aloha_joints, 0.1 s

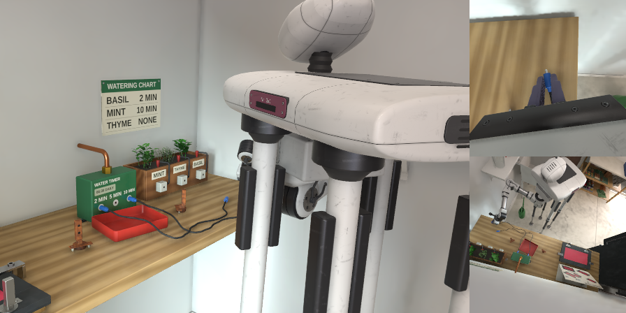R joints 66 104 -99 114 -119 78 96, 786 -171 44, 45 -41 -79, -67 -74 0, 13. Torso joints 599. Base. Camera -657 545 554, 89 -38 -23, -38 -92 5
[1.151, 1.810, -1.726, 1.982, -2.078, 1.362, 1.681, 0.12, 0.599, 0.000, 0.000, 0.000]

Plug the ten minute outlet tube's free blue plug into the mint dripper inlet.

[1.155, 1.839, -1.669, 2.020, -2.037, 1.310, 1.559, 0.00, 0.599, 0.000, 0.000, 0.000]
